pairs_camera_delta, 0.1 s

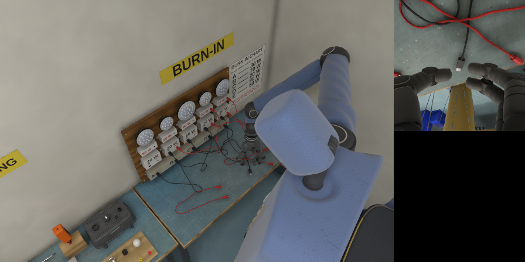R 306 190 1646, 7 81 58, 98 -15 10, 25, tips 0 -25 159, 15 23 160, -15 23 160. Base. Camera 1424, -8 -68 -73

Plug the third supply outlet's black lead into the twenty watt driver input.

position x=+2 y=+16 z=+17 rotation rx=+0.1 ry=-1.2 rz=-1.0 grip=-1 thumb thumb_x=+0 thumb_y=+0 thumb_z=+0 index index_x=+0 index_y=+0 index_z=+0 middle middle_x=+0 middle_y=+0 middle_z=+0
